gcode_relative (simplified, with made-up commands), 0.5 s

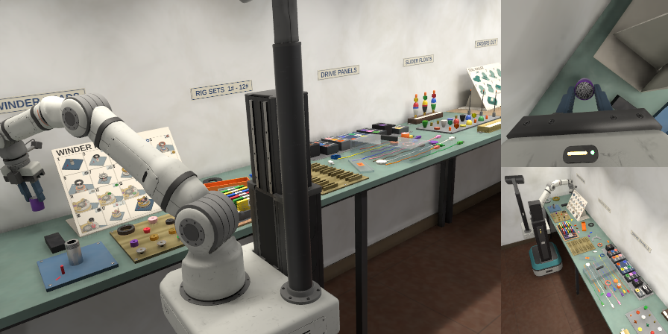R 377 -632 110, -15 -17 -97, -72 69 -1, 37. Base. Camera 374 770 509, -47 -83 -28, -85 51 -8

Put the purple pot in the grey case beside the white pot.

G91 G1 X-4.2 Y87.5 Z40.2 A0.0 B0.0 C0.0 S31.8
